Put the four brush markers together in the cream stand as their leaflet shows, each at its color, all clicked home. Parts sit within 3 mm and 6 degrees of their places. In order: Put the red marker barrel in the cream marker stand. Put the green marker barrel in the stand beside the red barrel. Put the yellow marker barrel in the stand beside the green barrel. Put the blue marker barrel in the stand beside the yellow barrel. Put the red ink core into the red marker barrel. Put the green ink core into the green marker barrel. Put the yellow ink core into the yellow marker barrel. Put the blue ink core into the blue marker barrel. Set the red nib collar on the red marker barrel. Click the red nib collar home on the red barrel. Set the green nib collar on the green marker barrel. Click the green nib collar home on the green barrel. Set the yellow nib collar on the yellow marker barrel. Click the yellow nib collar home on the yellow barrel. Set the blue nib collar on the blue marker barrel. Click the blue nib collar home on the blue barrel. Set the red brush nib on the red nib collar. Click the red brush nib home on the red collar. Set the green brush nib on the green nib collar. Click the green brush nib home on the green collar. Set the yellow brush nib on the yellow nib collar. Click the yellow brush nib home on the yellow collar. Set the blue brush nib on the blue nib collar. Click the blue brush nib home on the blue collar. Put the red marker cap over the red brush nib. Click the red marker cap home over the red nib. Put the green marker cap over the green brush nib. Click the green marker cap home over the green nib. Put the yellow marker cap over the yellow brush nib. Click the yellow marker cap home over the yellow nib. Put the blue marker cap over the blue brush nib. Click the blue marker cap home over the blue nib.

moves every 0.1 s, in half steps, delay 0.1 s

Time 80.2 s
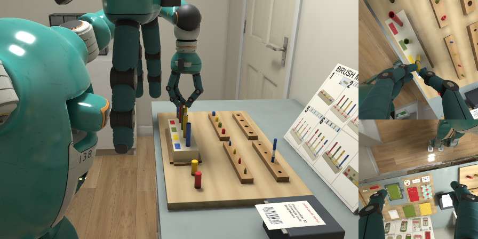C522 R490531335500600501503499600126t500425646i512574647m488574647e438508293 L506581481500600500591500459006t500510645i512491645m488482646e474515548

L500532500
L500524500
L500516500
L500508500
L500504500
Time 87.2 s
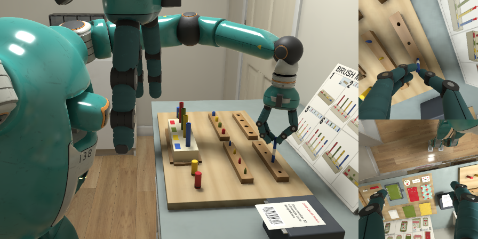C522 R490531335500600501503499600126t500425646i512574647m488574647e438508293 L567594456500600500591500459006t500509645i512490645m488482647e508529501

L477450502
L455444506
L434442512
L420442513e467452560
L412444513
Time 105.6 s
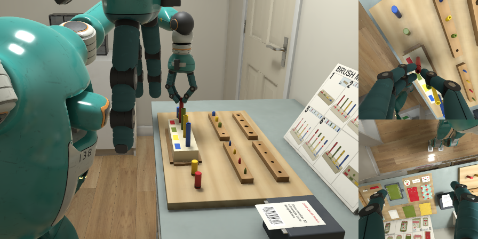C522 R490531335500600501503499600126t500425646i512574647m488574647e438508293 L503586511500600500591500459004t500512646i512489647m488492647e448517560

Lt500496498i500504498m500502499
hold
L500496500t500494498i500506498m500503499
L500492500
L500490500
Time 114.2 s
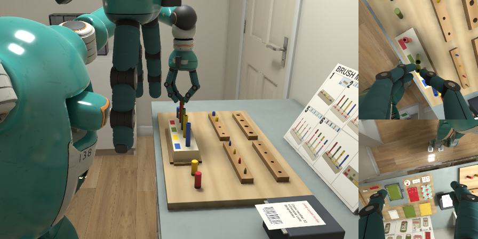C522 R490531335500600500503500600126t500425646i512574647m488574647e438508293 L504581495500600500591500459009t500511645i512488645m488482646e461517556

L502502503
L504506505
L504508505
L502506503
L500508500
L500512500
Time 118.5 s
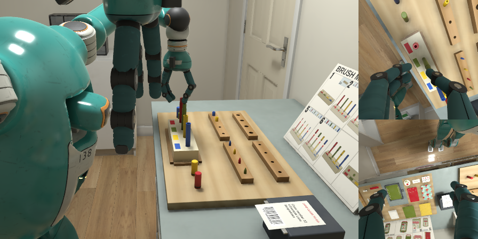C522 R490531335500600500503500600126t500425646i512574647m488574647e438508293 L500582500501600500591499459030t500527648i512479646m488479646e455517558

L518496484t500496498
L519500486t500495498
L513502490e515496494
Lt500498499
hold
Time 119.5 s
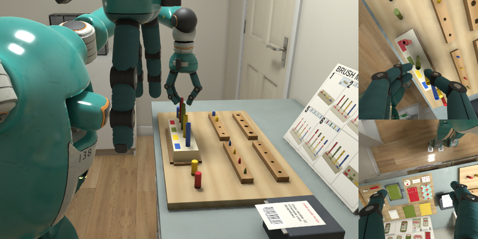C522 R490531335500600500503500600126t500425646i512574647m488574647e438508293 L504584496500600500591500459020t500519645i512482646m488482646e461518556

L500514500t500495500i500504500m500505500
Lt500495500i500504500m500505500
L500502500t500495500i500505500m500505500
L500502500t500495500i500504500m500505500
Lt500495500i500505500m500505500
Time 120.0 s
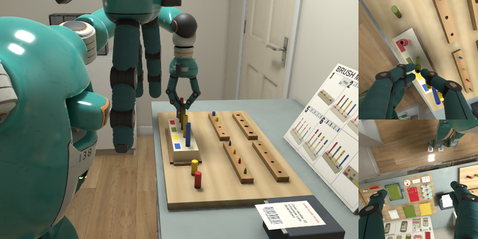C522 R490531335500600500503500600126t500425646i512574647m488574647e438508293 L505586496500600500591500459007t500512645i512487647m488489647e461519556

Lt500501500i500499500m500505500
Lt500501500i500500499m500505500
L500500500t500496498i500503498m500501499
L500496500t500493498i500505499m500501499
L500490500t500494498
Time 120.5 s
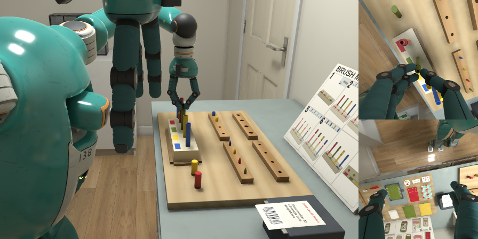C522 R490531335500600500503500600126t500425646i512574647m488574647e438508293 L505586496500600500591500459003t500511645i512488646m488495646e461519556

L500490500i500505499
L500492500i500506498
hold
L500496500
hold
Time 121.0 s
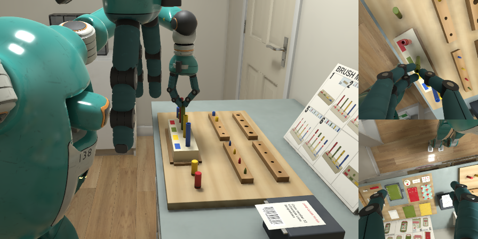C522 R490531335500600500503500600126t500425646i512574647m488574647e438508293 L504584496500600500591500459001t500509645i512487647m488495646e461518556

hold
hold
L500508500t500498499i500503499
L500514500t500501500i500501500
L500512500t500502500i500498500m500498500
L500508500t500503500i500497500m500497500
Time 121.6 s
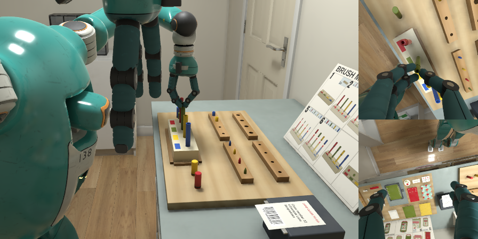C522 R490531335500600500503500600126t500425646i512574647m488574647e438508293 L504586496500600500591500459002t500510645i512487647m488495646e461519556

Lt500503500i500496500m500495500
L500500500t500508500i500492500m500490501
Lt500510500m500488501
L502494499i500496500m500489501
L500488500
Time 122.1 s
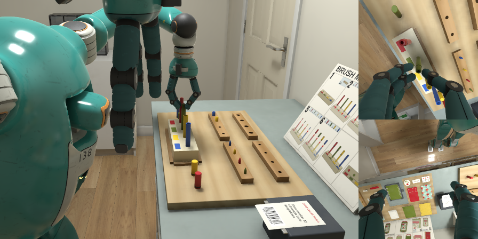C522 R490531335500600500503500600126t500425646i512574647m488574647e438508293 L504586496500600500591500459020t500519645i512480647m488484646e461519556

L501480502
L506472508
L515468516i500500499
L531482534
L546500551
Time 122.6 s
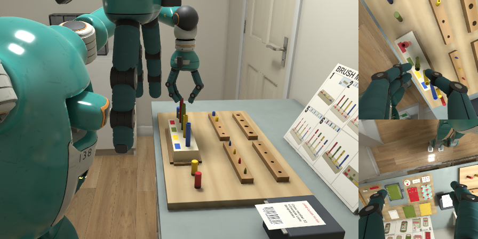C522 R490531335500600500503500600126t500425646i512574647m488574647e438508293 L507580499500600500591500459026t500522645i512479647m488479647e459517557

L552514559
L553520560
L552526559
L549528556
L549532556
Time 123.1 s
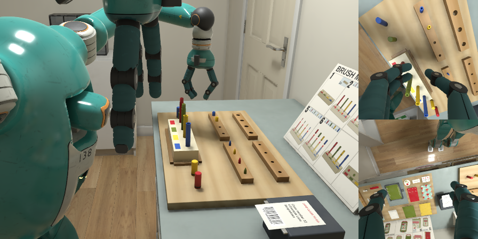C522 R490531335500600500503500600126t500425646i512574647m488574647e438508293 L521584515499600500591500459026t500522645i512479646m488479647e460520557

L548536554e515508494
L545540554
L544540549
L534544539
L523544528
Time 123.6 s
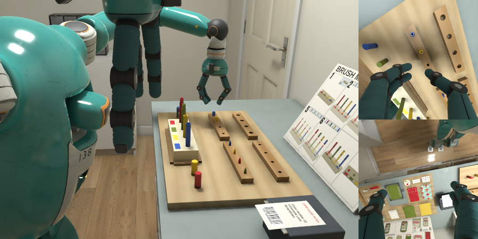C522 R490531335500600501503499600126t500425646i512574647m488574647e438508293 L533595529499600500591500459026t500522645i512479646m488479647e466524555

L511538514
L504528502
L499518498
L500512500
L500506500
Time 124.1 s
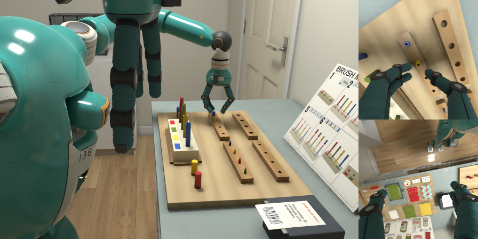C522 R490531335500600500503500600126t500425646i512574647m488574647e438508293 L535603531500600500591500459026t500522645i512479646m488479647e467527555

L500504500
hold
hold
hold
L500514500t500495500i500504500m500505500
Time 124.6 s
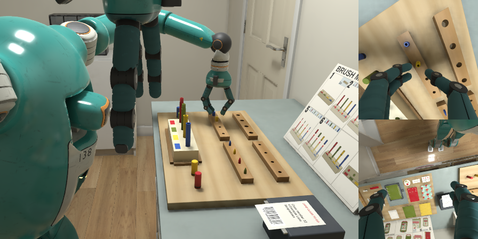C522 R490531335500600500503500600126t500425646i512574647m488574647e438508293 L535603531500600500591500459026t500522645i512479646m488479647e467527555

L499526498
L499530498t500495500i500504500m500505500
L500524500t500499499i500501500m500502499
L500518500t500496499i500503500m500504499
L500510500t500499500i500501500m500502500
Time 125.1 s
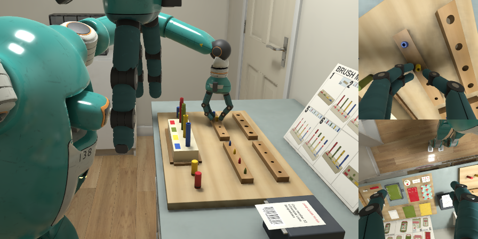C522 R490531335500600500503500600126t500425646i512574647m488574647e438508293 L535610531500600500591500459016t500517645i512483646m488484646e468529555

L500504500t500496499i500502499m500503499
Lt500501501i500500501m500499501
hold
Li500500501
Lt500498500i500502500m500498499
Lt500497500i500504499m500498500
hold
Lt500496499i500504498m500498500
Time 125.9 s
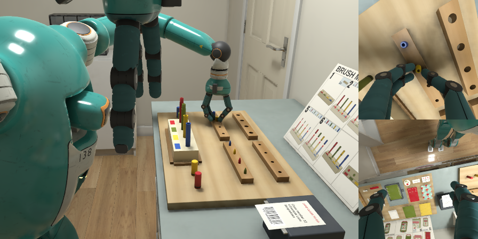C522 R490531335500600500503500600126t500425646i512574647m488574647e438508293 L535610531500600500591500459011t500514645i512487646m488484647e468529555

Lt500496499i500504499
Lt500496499i500504499
Li500504498
Li500504498
hold
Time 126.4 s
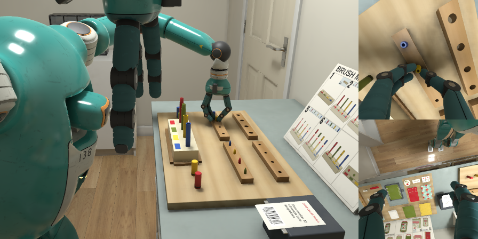C522 R490531335500600500503500600126t500425646i512574647m488574647e438508293 L535610531500600500591500459009t500511645i512489645m488482646e468529555

hold
L500492500i500503499
L500484500
L498470497
L494460492
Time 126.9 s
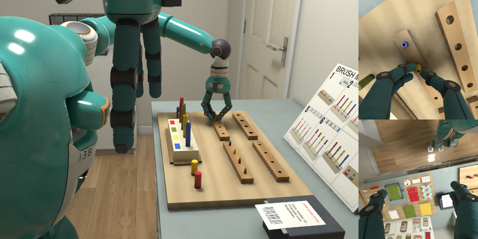C522 R490531335500600500503500600126t500425646i512574647m488574647e438508293 L535607531500600500591500459009t500511645i512489645m488482646e468528555

L485452474
L476448455
L467446442
L462448433
L460450430
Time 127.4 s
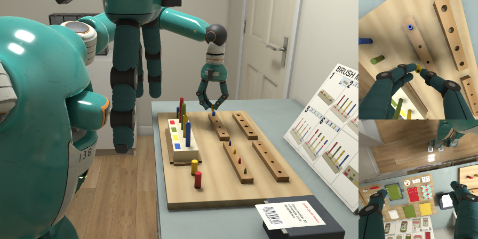C522 R490531335500600500503500600126t500425646i512574647m488574647e438508293 L528593519500600500591500459009t500511645i512489645m488482646e464523556

Re500502500 L459452428e501478494
L456454425
L455456424
L456458425
L458462424
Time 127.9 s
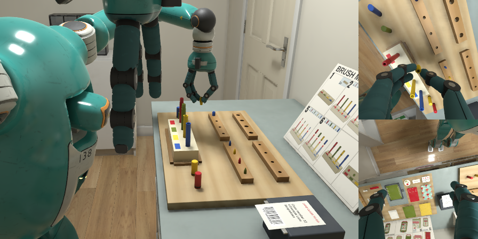C522 R490531335500600500503500600126t500425646i512574647m488574647e438508293 L516581499501600501591500459009t500511645i512489645m488482646e466518554

L458468424
L459474428
L466490441
L475506456e524492482
L488518477
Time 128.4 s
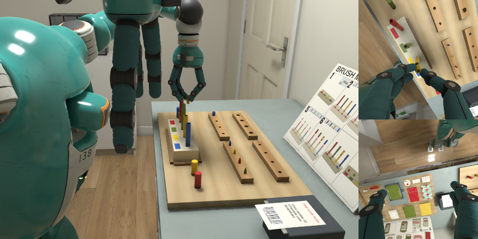C522 R490531335500600500503500600126t500425646i512574647m488574647e438508293 L506576481500600501591500459009t500511645i512489645m488482646e474516548

L497524492
L498522501
L500512500
L500506500
L500504500
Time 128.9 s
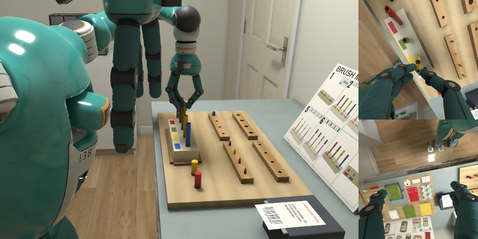C522 R490531335500600500503500600126t500425646i512574647m488574647e438508293 L506580480500600500591500459009t500511645i512489645m488482646e475517548

hold
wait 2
L501502502
L501506504
L502508506
L501506504
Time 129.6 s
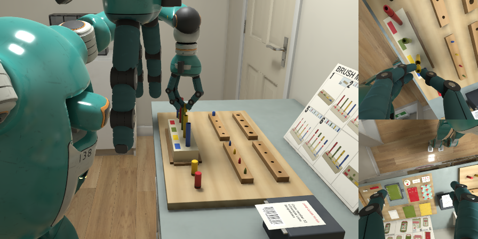C522 R490531335500600500503500600126t500425646i512574647m488574647e438508293 L506582481500600500591500459009t500511645i512489645m488482646e475518548

L501508502
L500512500
L500514500
L500512500
L500508500
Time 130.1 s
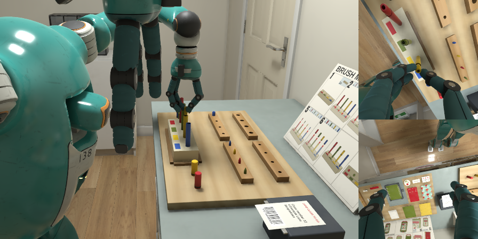C522 R490531335500600500503500600126t500425646i512574647m488574647e438508293 L506584482500600500591500459009t500511645i512489645m488482646e475519549

L500506500
L500506500
L500506500
hold
hold
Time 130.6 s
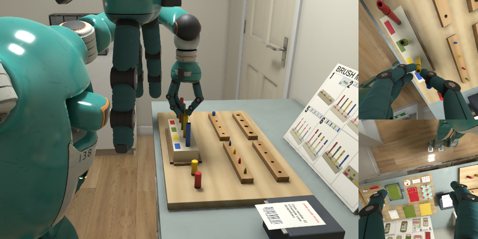C522 R490531335500600500503500600126t500425646i512574647m488574647e438508293 L506586482500600500591500459009t500511645i512489645m488482646e475520549

hold
Lt500499499i500502499
L500498500t500499500i500501500
Lt500502500i500498500m500498500
L500498500t500503500i500497500m500497500
L500496500t500504500i500496500m500495500
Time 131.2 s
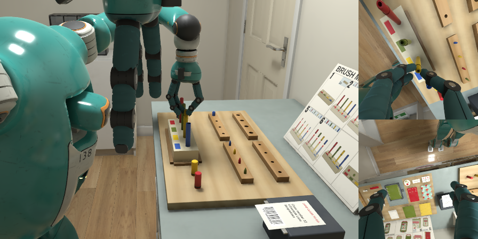C522 R490531335500600500503500600126t500425646i512574647m488574647e438508293 L506586481500600500591500459011t500512645i512487646m488482646e475520549

L500494500t500508500i500494500m500494500
L500488500t500508500i500494501m500498500
L498482501i500495501m500501500
L494480505
L489482508
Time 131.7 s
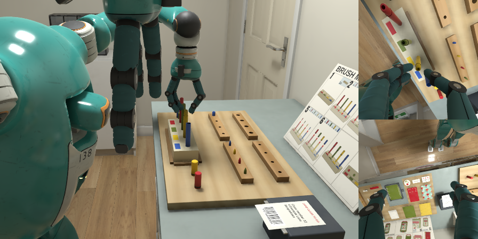C522 R490531335500600500503500600126t500425646i512574647m488574647e438508293 L506583482500600500591500459025t500521645i512481646m488478646e474518549

L482490516i500499500
L477498520
L485504514
L495508504
L500512500
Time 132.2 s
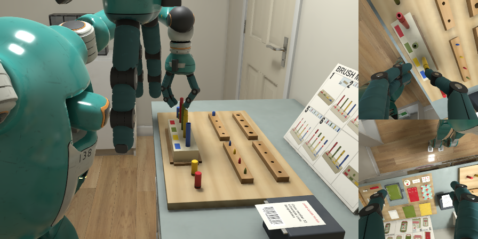C522 R489531335500600500503500600126t500425646i512574647m488574647e438508293 L502581485500600500591500459026t500522645i512479647m488479646e469518552

L498514501
L498516501
L497520502t500501501
L497522502
L495524504t500503502
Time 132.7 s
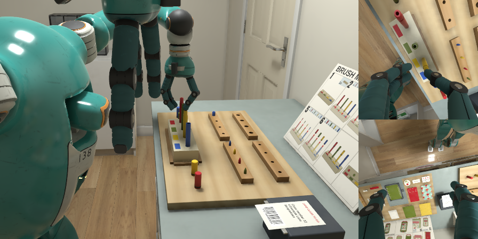C522 R489531335500600501503499600126t500425646i512574647m488574647e438508293 L502583485502600500591498459023t500520644i512479647m488479646e469518552

L494524505t500504503
Lt500505504
L495516504t500506504
L497508502t500507504
L498498501t500507504
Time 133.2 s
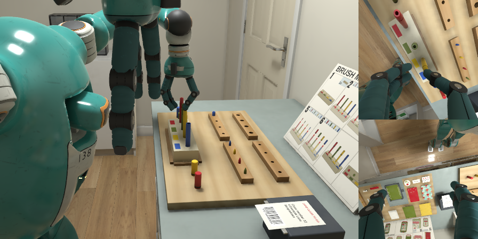C522 R489531335500600501503499600126t500425646i512574647m488574647e438508293 L502583485503600499591497459023t500520644i512479647m488479646e468518552

L502490499t500507503
L507488492
L515490486t500499500
L520496483t500497498
L519502486t500496498
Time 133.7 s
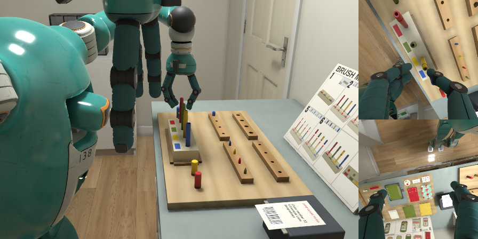C522 R489531335500600500503500600126t500425646i512574647m488574647e438508293 L504581483500600500591500459030t500526647i512479647m488479646e473518550

L511502492
hold
L500500500
hold
L502502499t500495500i500504500m500504500
L502512499i500505500
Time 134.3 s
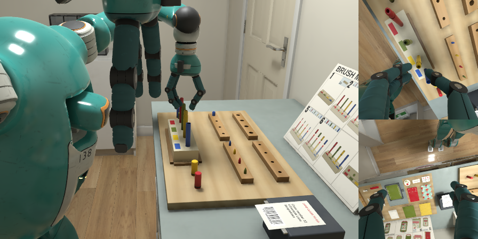C522 R490531335500600500503500600126t500425646i512574647m488574647e438508293 L506581482500600500591500459026t500523646i512479647m488479646e474518549

L502522499t500495500m500504500
L502524499t500495500i500505500m500504500e503502500
L500520500t500495500i500505500m500504500
L500512500t500495500i500505500m500504500
L500506500t500495500i500505500m500505500
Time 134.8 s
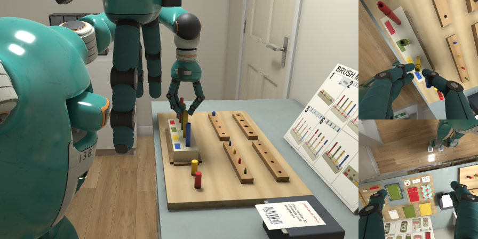C522 R490531335500600500503500600126t500425646i512574647m488574647e438508293 L506586481500600500591500459012t500515646i512486647m488485646e475520549

Lt500495500i500505500m500504500
L500502500t500497500i500502500m500505500
Lt500500499i500500499m500505500
Lt500501499i500500499m500505500
Lm500505500
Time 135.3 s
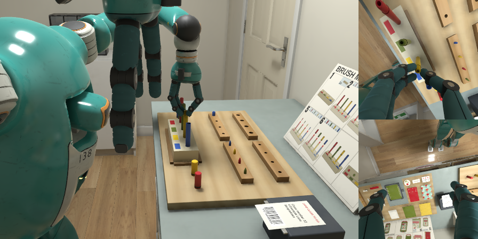C522 R490531335500600500503500600126t500425646i512574647m488574647e438508293 L506586481500600500591500459005t500512646i512488647m488491647e475520549

L500500500t500497499i500502499m500500499
L500496500t500494498i500504499m500501499
L500490500
L500490500
L500492500t500497499i500505498
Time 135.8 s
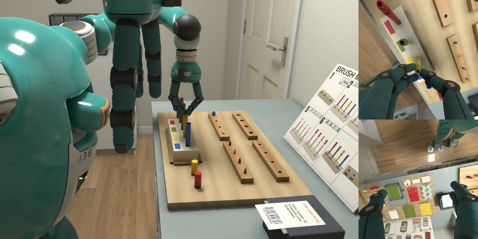C522 R490531335500600500503500600126t500425646i512574647m488574647e438508293 L506585481500600500591500459002t500510645i512488647m488494646e475519549

hold
L500496500
L500498500
hold
hold
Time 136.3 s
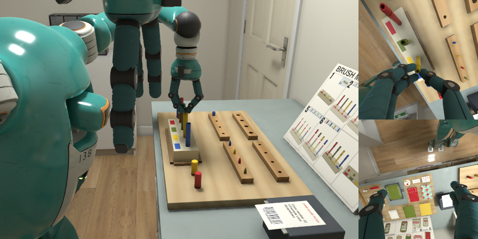C522 R490531335500600500503500600126t500425646i512574647m488574647e438508293 L506584481500600500591500459002t500510645i512488646m488494646e475519549

L500508500t500498500i500502500
L500514500t500499500i500501500
L500512500t500502500i500498500m500498500
L500506500t500503499i500497499m500497500
L500504500t500504499i500496499m500495500
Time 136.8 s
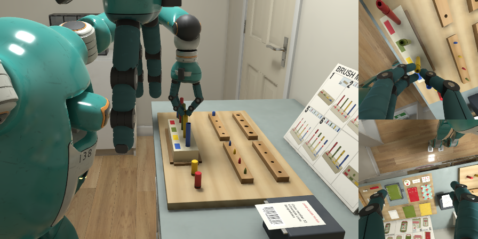C522 R490531335500600500503500600126t500425646i512574647m488574647e438508293 L506586481500600500591500459005t500512645i512487647m488493646e475520549

Lt500508500i500492500m500489501
L500498500t500509501m500488501
L500494500
L500488500i500498500m500494500
L501480502
